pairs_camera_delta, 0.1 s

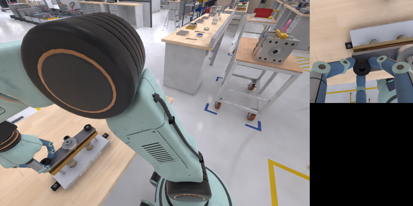R -392 212 421, 0 71 70, 94 -24 25, 27, tips 0 -21 145, 19 12 145, -18 10 146. Base. Head -66 45. Camera 1467, 0 -71 -70

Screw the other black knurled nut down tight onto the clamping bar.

position x=+0 y=+0 z=+2 rotation rx=+0.0 ry=-11.5 rz=-11.3 grip=+8 thumb thumb_x=+0 thumb_y=-6 thumb_z=+0 index index_x=+5 index_y=+2 index_z=+0 middle middle_x=-4 middle_y=+3 middle_z=+0 | base forward=+0 left=+0 turn_left=+0.0
